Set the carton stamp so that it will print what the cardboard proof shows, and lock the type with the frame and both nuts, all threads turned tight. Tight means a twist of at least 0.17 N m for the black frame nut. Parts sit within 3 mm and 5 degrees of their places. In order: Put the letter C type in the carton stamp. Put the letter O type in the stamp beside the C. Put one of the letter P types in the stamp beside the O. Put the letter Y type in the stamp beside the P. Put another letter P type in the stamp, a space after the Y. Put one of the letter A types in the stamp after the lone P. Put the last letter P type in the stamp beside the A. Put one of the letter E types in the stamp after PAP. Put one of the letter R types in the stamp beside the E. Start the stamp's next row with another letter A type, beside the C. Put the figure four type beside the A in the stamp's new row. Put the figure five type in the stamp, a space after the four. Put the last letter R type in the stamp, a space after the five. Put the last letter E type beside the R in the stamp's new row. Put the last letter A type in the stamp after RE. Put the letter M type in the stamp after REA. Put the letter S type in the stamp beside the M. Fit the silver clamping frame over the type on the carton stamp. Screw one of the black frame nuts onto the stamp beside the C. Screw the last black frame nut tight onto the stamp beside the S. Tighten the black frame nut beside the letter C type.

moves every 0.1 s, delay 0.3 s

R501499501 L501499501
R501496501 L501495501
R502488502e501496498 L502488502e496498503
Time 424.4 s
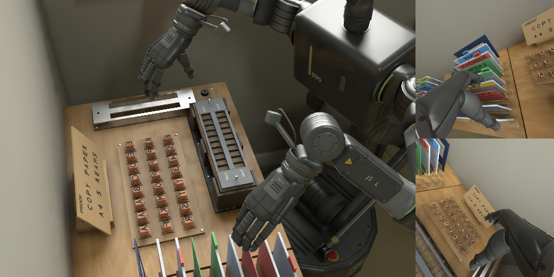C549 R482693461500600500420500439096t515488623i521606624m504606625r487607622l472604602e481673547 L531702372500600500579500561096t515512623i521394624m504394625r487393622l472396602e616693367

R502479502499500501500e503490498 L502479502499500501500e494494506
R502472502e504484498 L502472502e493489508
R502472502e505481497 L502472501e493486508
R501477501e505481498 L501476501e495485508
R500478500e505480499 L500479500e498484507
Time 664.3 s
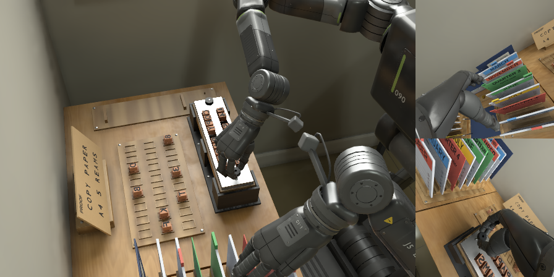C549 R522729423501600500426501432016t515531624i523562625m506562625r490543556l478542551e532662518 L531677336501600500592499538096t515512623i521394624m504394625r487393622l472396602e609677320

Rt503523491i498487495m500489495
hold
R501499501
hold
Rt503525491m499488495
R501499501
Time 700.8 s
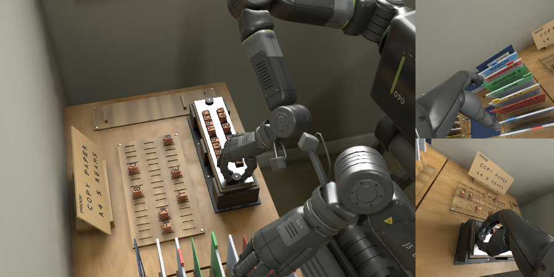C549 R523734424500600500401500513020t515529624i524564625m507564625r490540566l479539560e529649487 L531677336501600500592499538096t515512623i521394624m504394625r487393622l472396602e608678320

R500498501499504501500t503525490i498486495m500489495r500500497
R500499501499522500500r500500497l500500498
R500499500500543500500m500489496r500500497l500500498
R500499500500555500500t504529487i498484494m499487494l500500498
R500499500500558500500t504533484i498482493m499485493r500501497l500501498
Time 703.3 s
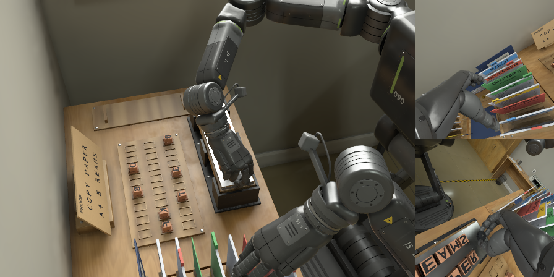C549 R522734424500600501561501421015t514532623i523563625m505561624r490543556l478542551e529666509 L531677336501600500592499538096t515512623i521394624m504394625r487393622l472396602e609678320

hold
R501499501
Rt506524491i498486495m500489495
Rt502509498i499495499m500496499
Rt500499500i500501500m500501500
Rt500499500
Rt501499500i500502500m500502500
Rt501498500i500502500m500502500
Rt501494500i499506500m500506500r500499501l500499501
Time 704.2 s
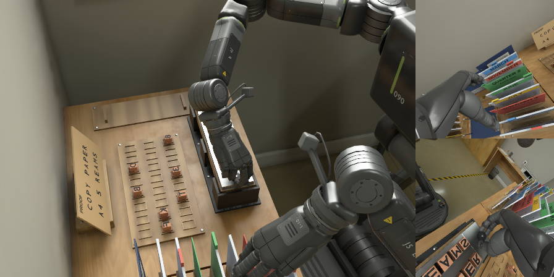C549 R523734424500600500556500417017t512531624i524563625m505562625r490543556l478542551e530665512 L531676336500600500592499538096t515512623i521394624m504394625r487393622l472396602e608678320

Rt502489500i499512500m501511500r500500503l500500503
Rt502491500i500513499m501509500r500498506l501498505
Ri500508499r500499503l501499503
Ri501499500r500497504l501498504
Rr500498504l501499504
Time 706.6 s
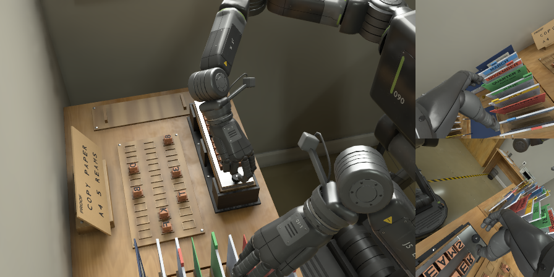C549 R523726424500600500556500417041t514519624i524574625m506575625r490540566l478539559e530661513 L531677336501600500592499538096t515512623i521394624m504394625r487393622l472396602e608678320

Rt501488502i497515502m499481487
Rt501477501i494522501m499473471
Rt501474499i493523498m500475456
Rt500481497i494516496m501487468
Rm501499483
Rm500500492
hold
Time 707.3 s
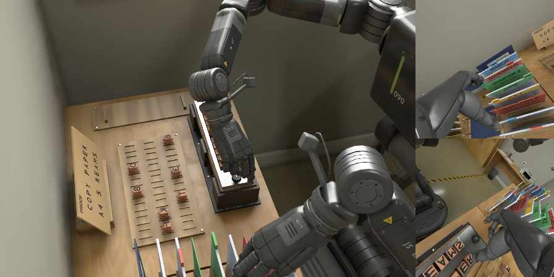C549 R523726424500600500556500417060t515497625i518597627m505546595r490540566l478539559e530661513 L531677336501600500592499538096t515512623i521394624m504394625r487393622l472396602e608678320

Rm500499497
R501499501500496500500t500510501i500496500
R501499500500489500500t500515501i500491500
R501500500500483500500t500515498i500491500
R501500500500479500500t500513492i500494498
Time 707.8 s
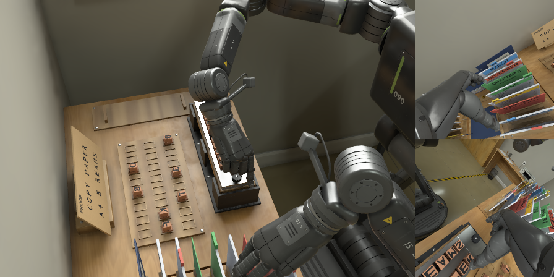C549 R523726424500600500556500417069t515488623i515601625m506543574r490540566l478539559e530661513 L531677336501600500592499538096t515512623i521394624m504394625r487393622l472396602e608678320

R501500500500476500500t501514483i500493490
R501500500500475501500i501489483
R501500501500473500500t501510490i501490484
R501500501500472500500t500503497i501490491
R501500500500470500500t500504499i500497497e497499470
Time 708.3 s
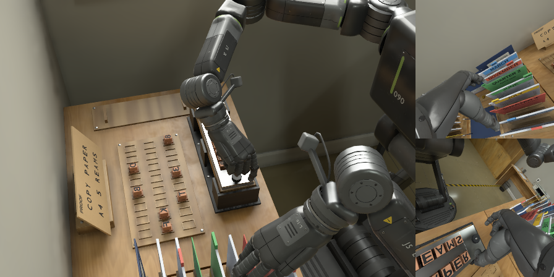C549 R523726423500600500578500437040t516511616i515587623m506543574r490540566l478539559e529663506 L531677336501600500592499538096t515512623i521394624m504394625r487393622l472396602e608678320

R501500500500469501500t500503500i500496500
R501500500500469500500t500502499i500498499
R501500501501470500500t500508498i501491497m500500498r500500498l500500498
R501500501501470500500t500501500i500498500m500500501r500500501l501500500
R501500501500471501500t500504499i501494499m500500499r500500499l501500499
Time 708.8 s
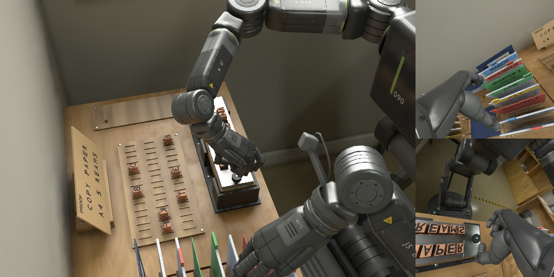C549 R523727423500600499598500482024t516520606i516574608m506543574r490540566l478539559e527664493 L531677336501600500592499538096t515512623i521394624m504394625r487393622l472396602e608678320

R501500501500473501500t500497501i499503502m500500501r500500501l500500501
R501500501500475500500t500498501
R501500500501476500500l500500501
R501500500500477500500
R501500501500478500500e503490485
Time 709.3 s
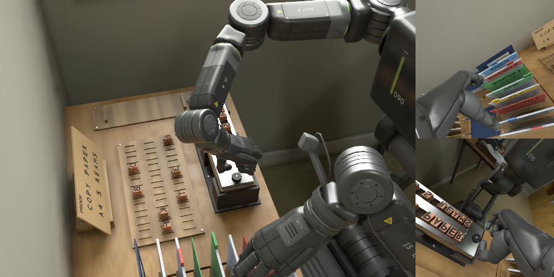C549 R523728423500600499595501532016t516525605i517568607m506543573r490540565l479539559e528664481 L531677336500600500592499538096t515512623i521394624m504394625r487393622l472396602e608678320

R501499501500479500500
R501502501500484501500
R501509501500491501500
R500517502500497500500
R500521501e501509494
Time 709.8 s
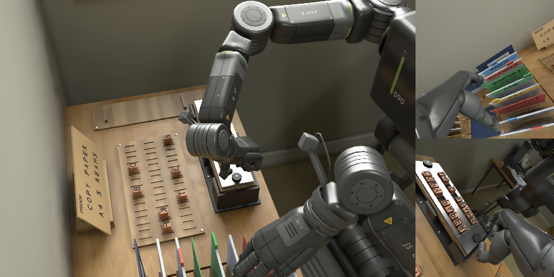C549 R523728423500600500575500566020t516522607i517571608m506543574r490540566l479539560e529661474 L531677336501600500592499538096t515512623i521394624m504394625r487393622l472396602e608678320

R501521501
R501517501
R501511502
hold
hold
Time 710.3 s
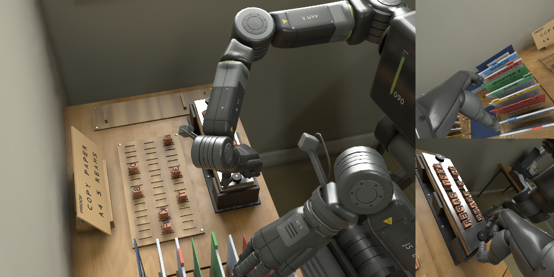C549 R523736423500600500570500572020t516522607i517571608m506543574r490540566l479539560e530664471 L531677336501600500592499538096t515512623i521394624m504394625r487393622l472396602e608678320

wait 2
Rt500502500i500498500
R500500501t501505500i501495500
R500500502
Ri501495500
Rt500502500i500495501
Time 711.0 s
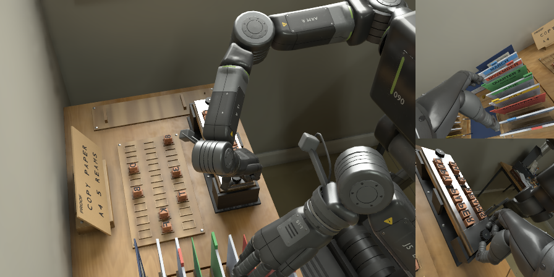C549 R523739423500600500570500572019t517523607i517570608m506543574r490540566l479539560e530666471 L531677336500600500592499538096t515512623i521394624m504394625r487393622l472396602e608678320

hold
Rt500502500i499500500
Rt500502498i500496498
Rt501511495i502488494m500500498r500500498l500500498
Rt502518491i504481489m500500497r500500497l501500497
Rt502521490i504479488m500500497
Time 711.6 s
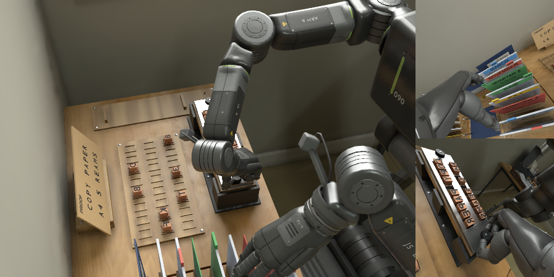C549 R523739424500600500570500572011t517528607i518564608m506543574r490540566l479539560e530666471 L531677336500600500592499538096t515512623i521394624m504394625r487393622l472396602e608678320

R501500501500501500500t503522489i505478487m500500497r500500497l501501497
R501500501500508500500m500500497r500500497
R501500501500515500500t502522488m500500497l500500498
R501500500500519500500m500500497r500500497l500500498
R501500500500519500500
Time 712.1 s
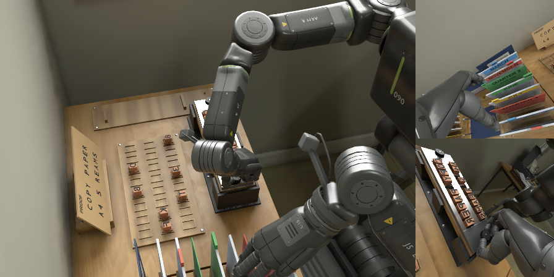C549 R523739424500600500571500571009t517529606i518563608m506543570r490540562l479540556e530666471 L531677336500600500592499538096t515512623i521394624m504394625r487393622l472396602e608678320

R502500499500514500500m500500497r500501497l500501498
hold
hold
Rt509522487m500501498r500501499l500501498
hold
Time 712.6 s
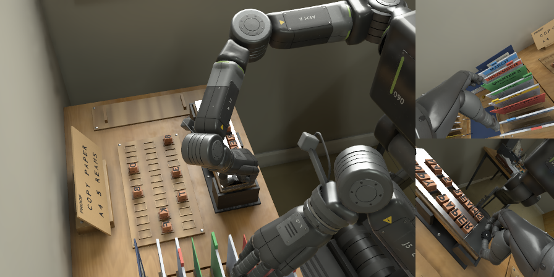C549 R523739424500600500586500551009t512529607i518564608m506543566r490540558l479540553e529667475 L531677337501600500592499538096t515512623i521394624m504394625r487393622l472396602e608678320

R502500499500504500500
R501500499500511500500m500501499r499501499
R501500499499516500500
R501500498499519500500
R501500498500516500500
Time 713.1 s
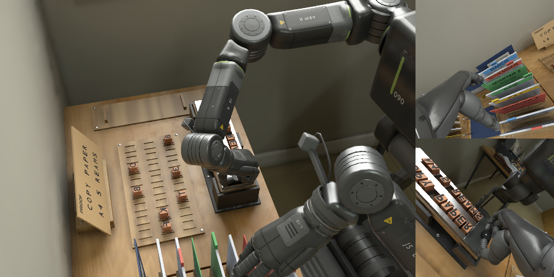C549 R523739423500600501588500548010t516529607i518563608m506544563r490542557l478541551e529667475 L531677336501600500592499538096t515512623i521394624m504394625r487393622l472396602e608678320

hold
hold
hold
hold
R501500498499508500500
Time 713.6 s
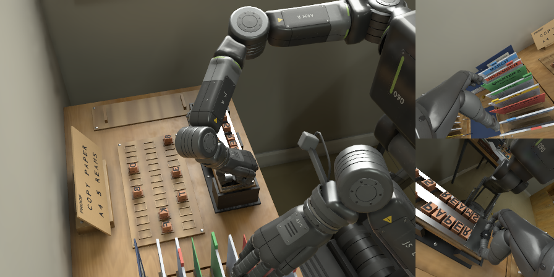C549 R523739423500600501596500528010t516529607i518564608m506545563r490542556l478542551e528668479 L531676337501600500592499538096t515512623i521394624m504394625r487393622l472396602e608678320

R501500497499515501500
R501500497499519501500
R501500496500518500500
R500500497500513500500
hold
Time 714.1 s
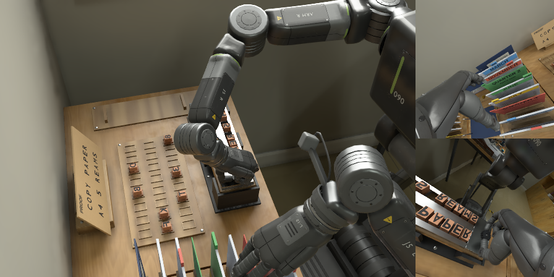C549 R523739423500600500599500517010t515530607i518564608m506545563r490542556l478542551e528668481 L531676337500600500592499538096t515512623i521394624m504394625r487393622l472396602e608678320

hold
hold
R500500497500507500500
R500500497500514500500
R500500497499518501500
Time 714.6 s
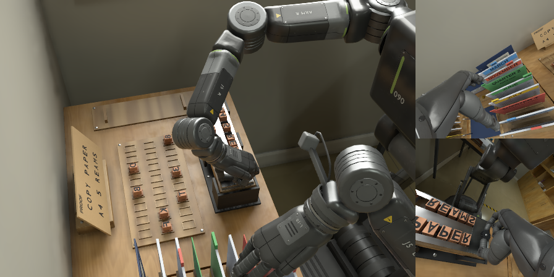C549 R523739423500600500600500504010t516530607i518564608m506545563r490542556l478542551e527669484 L531676337500600500592499538096t515512623i521394624m504394625r487393622l472396602e608678320

R500500497499517501500
R500500497500512500500
R499500497500506500500
Rt507522487r500501499
hold
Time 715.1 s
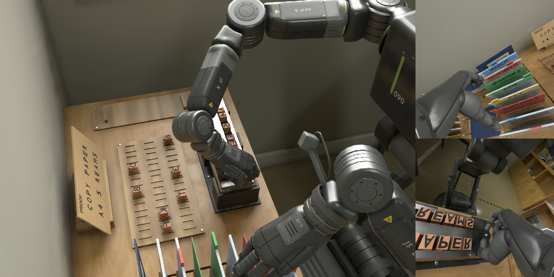C549 R523739423500600500599500484010t515530607i518564608m506545563r490542556l478542551e527669489 L531676337501600500592499538096t515512623i521394624m504394625r487393622l472396602e608678320

hold
R500500497500507501500
R500500497500512501500
R499500497499515501500
R499500497499515500500
R499500496500511500500
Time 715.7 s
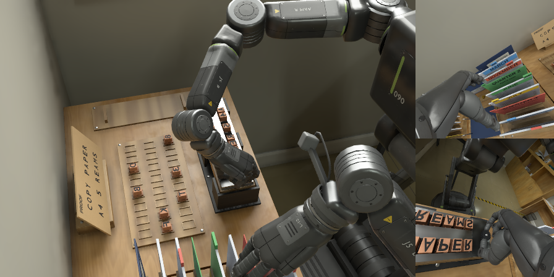C549 R523739423500600501598500480010t515530607i518564608m506545563r490543556l478542551e527669491 L531676337501600500592499538096t515512623i521394624m504394625r487393622l472396602e608678320

hold
R499500495500503501500t509523487
hold
hold
R499500497t504513494i502488494
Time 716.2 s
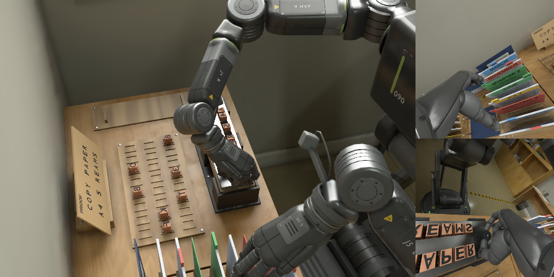C549 R523739424501600501593500464010t514529607i518564608m506545563r490543556l478542551e527669495 L531676337500600500592500538096t515512623i521394624m504394625r487393622l472396602e608678320

Rt499500500i500499500
R500500498t499499500i500501500
R500500499t498498500i499502500
R501500501t498497500i499503500
R502500502t498497500i499503500
Rt500493500i499508500m500499504r500499504l500499503
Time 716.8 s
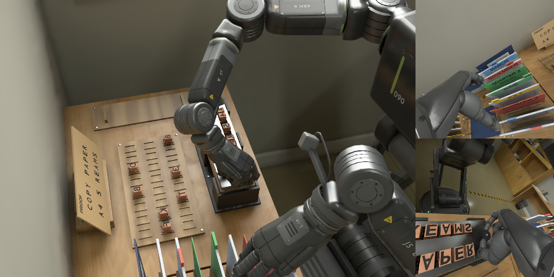C549 R523739423500600500593500463011t516529607i519564608m506545563r490543556l478542551e527668496 L531677336501600500592499538096t515512623i521394624m504394625r487393622l472396602e608678320

R501500502500497500500t502493500i499508500m500498507
R500500501500481500500t503494500i499507500m500498507r500498507l501498506
R500500500500463500500t503497499i499504500m500500506r500500504l501499503
R501500499500450500500t502500499i499501500m500500505r500499506l501499505e501499452
R501500500500445500500t500506499i500495499m500500503r500499503
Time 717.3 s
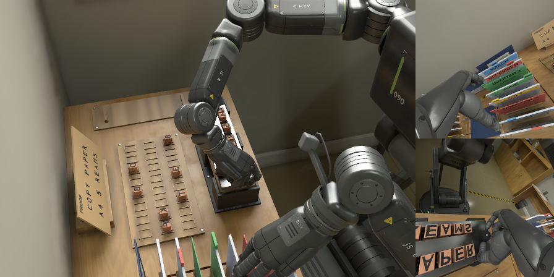C549 R523739423500600500593500463021t514521607i517571607m506544566r490542559l478541553e527668496 L531676336500600500592499538096t515512623i521394624m504394625r487393622l472396602e608678320

R500500500500445500500t500514497i502487497m500500499r500499500l501500500
R500499500501452500500t501520494i503481493m500500497r500500497l500500497
R500499501501470501500t502518494i503484493m500500497l501500497
R500498501t499492502i499507503m500500502r500500502l500500502
R500499502500498500500t498490502i499508503m500500504r500500502l500500502
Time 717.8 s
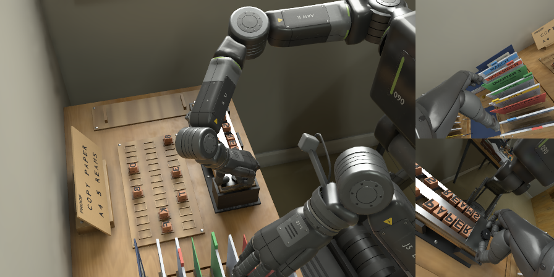C549 R523739423500600499592500540016t517525605i517568606m506543573r490540565l479539558e528668477 L531677336501600500592499538096t515512623i521394624m504394625r487393622l472396602e608678320

Rt497488502i498509503r500500502
Rt499496501i499506502r500500502l500500502
Rt500504500i500496501
R502500502t501505500
R502500502t501505500i501495500
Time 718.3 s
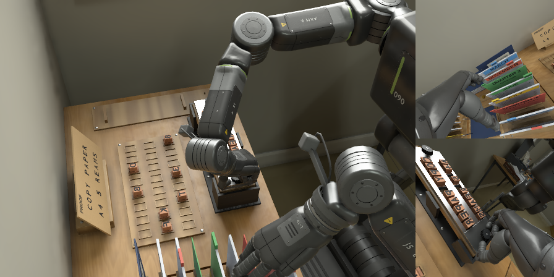C549 R522739423500600500578500563021t517521606i517571607m506543574r490540565l479539558e529667472 L531677336500600500592499538096t515512623i521394624m504394625r487393622l472396602e608678320

R501500502i501495500
R501500502500500500500i500495500
Rt500502499i500495500
Rt500503500i499500500
Rt500504500i500501500
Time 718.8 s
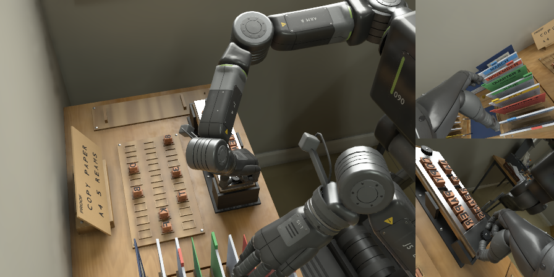C549 R523739423500600500578500563014t517526607i518567608m506543574r490540566l479539560e529667473 L531677336500600500592499538096t515512623i521394624m504394625r487393622l472396602e608678320

Rt500503498i501496498m500500499r500500499l500500499
Rt501511495i502487494m500500497r500500497l500500498
Rt502518491i504480489l501500497
Rt503521490i505479488m500500497r500500497
R500499501500504500500t502518492i504481490m500500497r500500497l501501497
R500500501500511500500t502514494i503485493m500500497r500500497
R501500500500518500500t502512494i503486493m500500497r500500497l500500498
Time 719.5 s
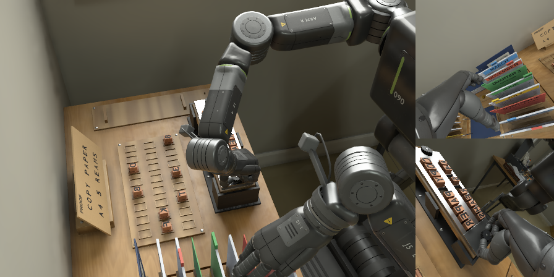C549 R523739424500600501578500563010t517529606i518563607m506543572r490540564l479539558e529667473 L531677336500600500592499538096t515512623i521394624m504394625r487393622l472396602e608678320

R501500500500520500500t503515493i503484492m500500497r500500497l500500498
R501500500500516500500t504517491i503483490m500500497l500500498
R501500501499509500500t504519490i503481488m500500497r500501497l500501498
Rt505521489i504479487m500500497l500501498
Rt506522488i505478486m500501498
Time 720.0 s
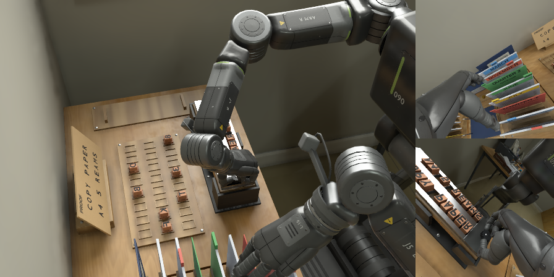C549 R523739423500600501589499546009t516529607i519563608m506543567r490540560l479540554e529668475 L531677336500600500592499538096t515512623i521394624m504394625r487393622l472396602e608678320

R500500501r500501499l500501499
R500500501500501500500m500501499
R500500500500507500500
R500500500500514500500m500501499r499501499
R500500499500518500500
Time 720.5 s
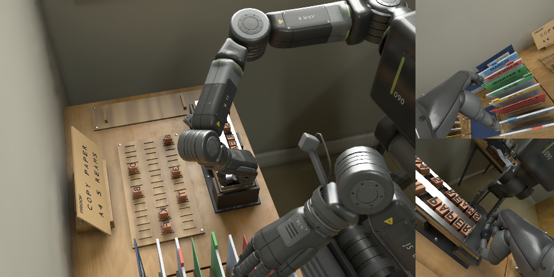C549 R523739423500600500592500539010t515529607i518563608m506544563r490541557l478541551e528668477 L531677336500600500592499538096t515512623i521394624m504394625r487393622l472396602e608678320

R500500499500517500500
R500500499500512500500
hold
hold
hold
